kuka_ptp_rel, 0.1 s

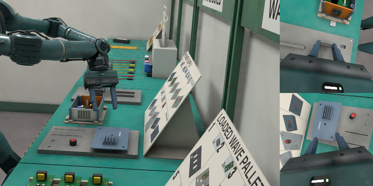R joints 87 24 -95 83 -120 103 124, 558 -197 103, 22 -51 -83, -92 -40 0, 58. L joints 74 57 -86 89 -66 63 -68, 488 216 48, 0 -57 -82, -100 0 0, 39. Torso joints 330. Base. Camera 674 -1444 508, 0 96 -27, 100 2 5

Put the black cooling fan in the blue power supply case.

R: PTP_REL {A1 -0.65, A2 0.30, A3 0.09, A4 -4.89, A5 0.05, A6 -0.12, A7 0.51}
L: GRIP(0.0)
